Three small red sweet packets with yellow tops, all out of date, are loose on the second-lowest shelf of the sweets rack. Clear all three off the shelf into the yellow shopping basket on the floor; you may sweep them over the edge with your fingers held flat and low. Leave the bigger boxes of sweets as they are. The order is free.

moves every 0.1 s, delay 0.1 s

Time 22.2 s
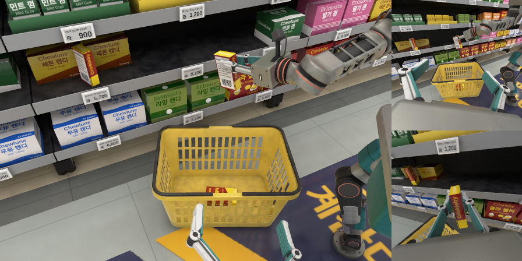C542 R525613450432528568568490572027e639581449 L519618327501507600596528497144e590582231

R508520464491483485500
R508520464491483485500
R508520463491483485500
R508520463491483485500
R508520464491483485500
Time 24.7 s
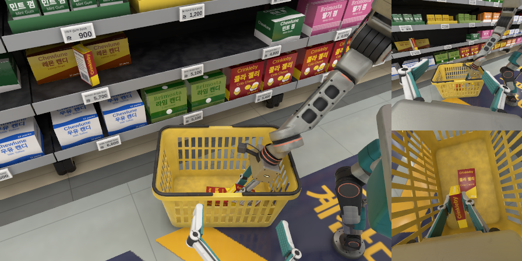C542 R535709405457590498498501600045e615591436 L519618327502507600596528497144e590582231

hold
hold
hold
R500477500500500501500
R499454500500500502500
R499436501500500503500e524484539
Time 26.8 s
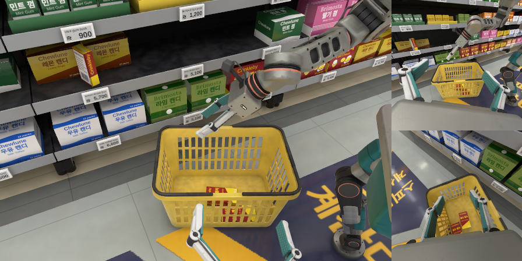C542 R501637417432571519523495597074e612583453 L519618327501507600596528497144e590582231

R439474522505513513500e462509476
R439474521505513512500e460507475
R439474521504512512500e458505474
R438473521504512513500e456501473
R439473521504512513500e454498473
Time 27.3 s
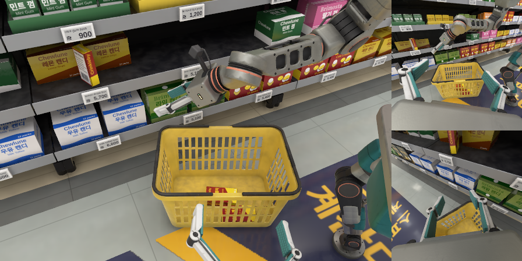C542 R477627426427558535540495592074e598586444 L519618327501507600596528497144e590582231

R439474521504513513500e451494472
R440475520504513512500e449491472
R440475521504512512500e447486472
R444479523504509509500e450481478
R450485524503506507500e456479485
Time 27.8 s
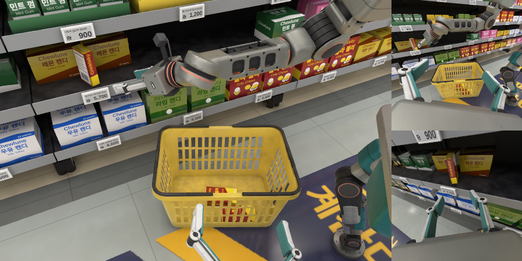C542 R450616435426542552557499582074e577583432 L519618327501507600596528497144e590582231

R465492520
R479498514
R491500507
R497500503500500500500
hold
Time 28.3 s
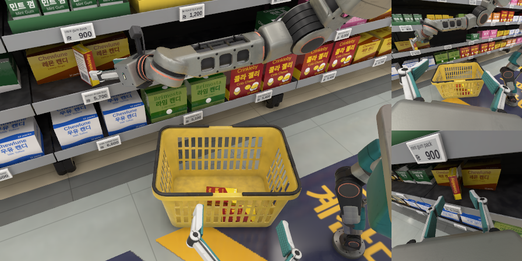C542 R436612442426536558562500579074e564577428 L519618327501507600596528497144e590582231

R500500500
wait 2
R485493508502503502497
R471488516503505504500
R463487523503505504500
R465494526
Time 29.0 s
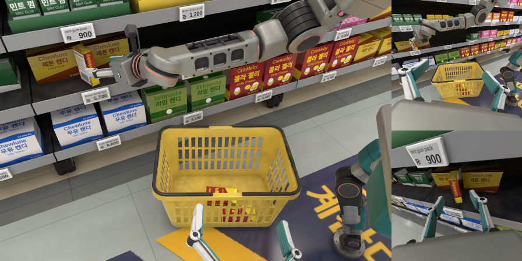C542 R432610445427533560564500577072e560574426 L519618327501507600596528497144e590582231

R470498525
R475500522
R484500514
hold
hold
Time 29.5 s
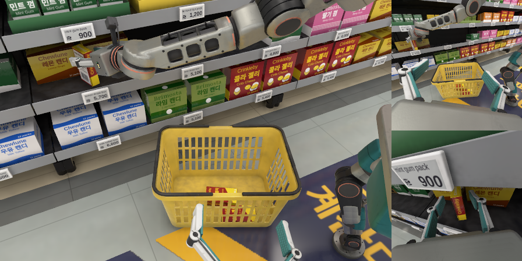C542 R419608454428530563566500575071e546562421 L519618327501507600596528497144e590582231

R500500500500500500460
R500500500500500500460
R500500500500500500460
R500500500500500500469
R500500500
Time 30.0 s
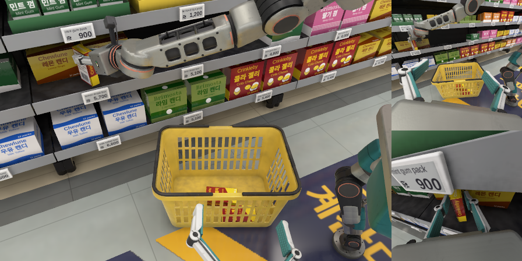C542 R419608455428531563566500575031e545561421 L519618327501507600596528497144e590582231

hold
hold
hold
R507489493500500500496e512511512
R516479485
R532480473
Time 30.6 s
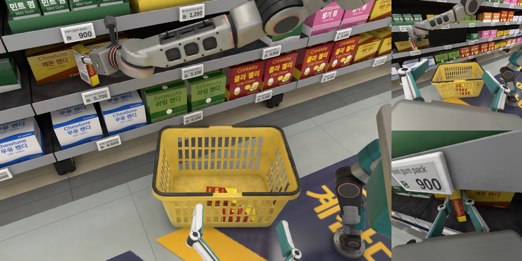C542 R419608454428531563566500575027e546562421 L519618327502507600596528497144e590582231

R543488463
R551495456e543536504
R554498454e542532500
R555503456500497499500e544529502
R555510458499493497500e548527505
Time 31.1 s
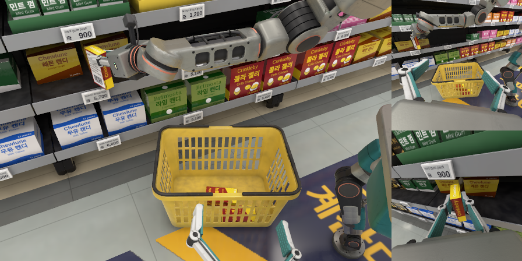C542 R436602439428531562565500576027e563577426 L519618327502507600596528497144e590582231

R553518465498488494500e551523515
R551524469497483492500e552518525
R550528473497480490500e552512532
R549530474496479490500e550506536
R549530474496478490500e546500537
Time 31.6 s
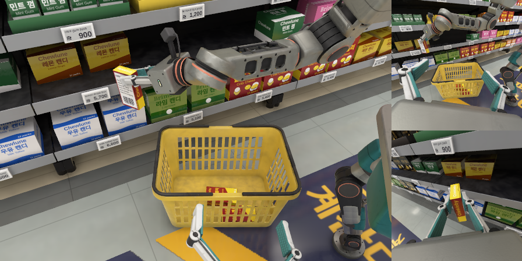C542 R459609424421540547550498586027e585586434 L519618327502507600596528497144e590582231

R549531474496478489500e543496537
R549532474496478489500e539492537
R549534474496478489500e535489535
R547541476496479489500e529488531
R543549478497481488500e523489525
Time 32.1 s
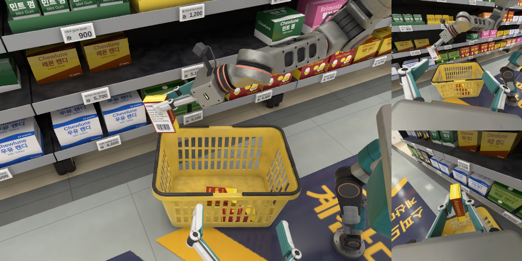C542 R480622413418554518520497598027e603585449 L519618327502507600596528497144e590582231

R534558483497485488500e513493514
R525564488497489488500e504498503
R515568493498494489500e496503493
R508571497499497490500
R503571499500499491500
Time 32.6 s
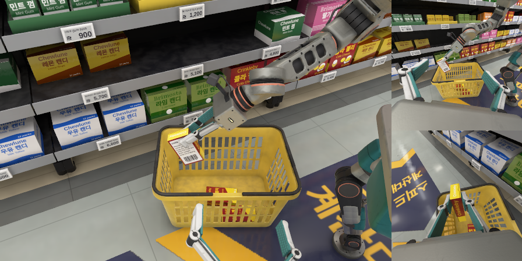C542 R494647405426568499499500600027e608582454 L519618327501507600596528497144e590582231

R502571500500499491500
R502571500500500491500
R501569500500500491500
R501559500500500492500
R501548499500500493500e474503479
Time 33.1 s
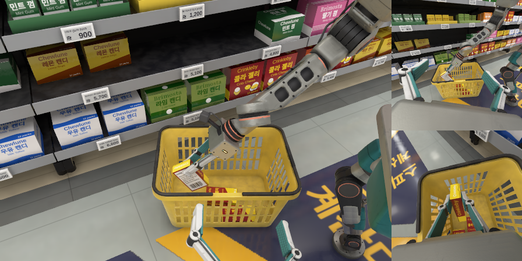C542 R494681405437577498498501600027e599588440 L519618327501507600596528497144e590582231

R502541498500500494500e467496489
R501539500501500496500e460492492
R500540502501500497500e465495482
R500535504501500498525
R500523501
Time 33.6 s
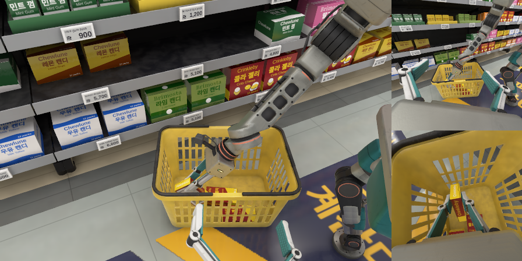C542 R495697405442581499498500600027e588587434 L519618327501507600596528497144e590582231

hold
hold
hold
hold
hold
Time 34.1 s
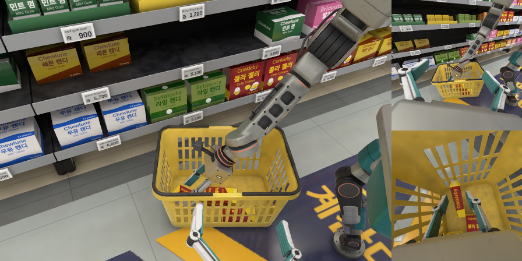C542 R495703405443582499498500600052e584587429 L519618327501507600596528497144e590582231

hold
R500480500499500502500
R500459500499500504500
R500444501500500506500
R500440500500500506500e522488545
R500439500500500506500e518487541
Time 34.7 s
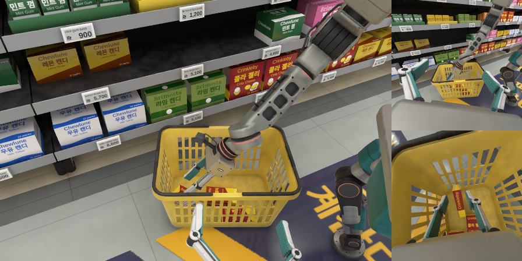C542 R495690405439579499498500600052e592585442 L519618327501507600596528497144e590582231

R499438501500500506500e515486537
R500439500500500507500e515486533
R499439501500500507500
R499439501500500507500
R498438501499500507500
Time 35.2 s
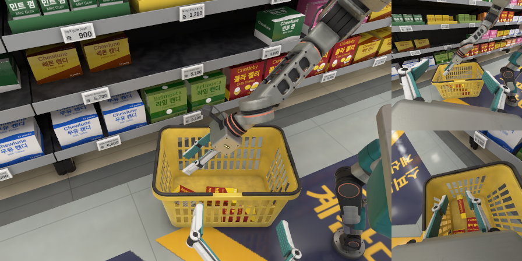C542 R495666405433574499498500600052e597580454 L519618327501507600596528497144e590582231

R498438500500500507500
R499441501500500506500e505486521
R499459500500500504500e502489515
R499478501
hold
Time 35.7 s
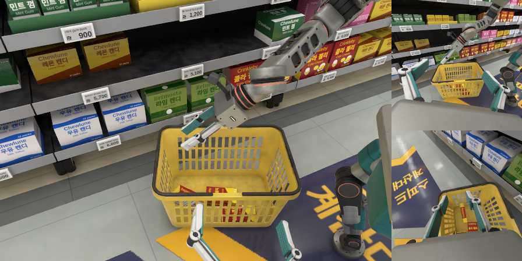C542 R494641405426568499498500600052e600574464 L519618327501507600596528497144e590582231

hold
hold
hold
hold
hold
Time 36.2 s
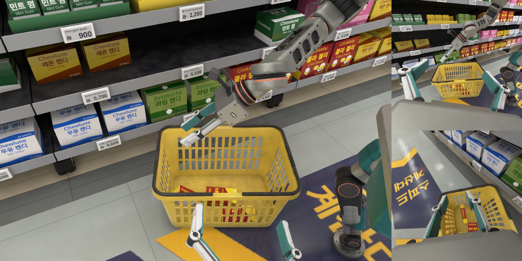C542 R494640405426567498498500600052e600574464 L519618327501507600596528497144e590582231

hold
hold
hold
hold
hold
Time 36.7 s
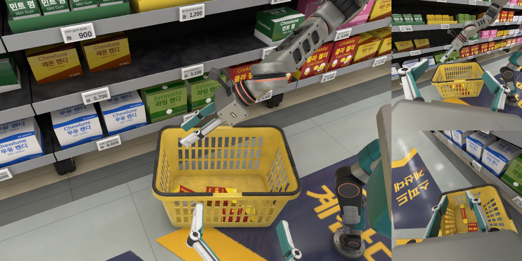C542 R494640405426567498498500600052e600574464 L519618327501507600596528497144e590582231

done
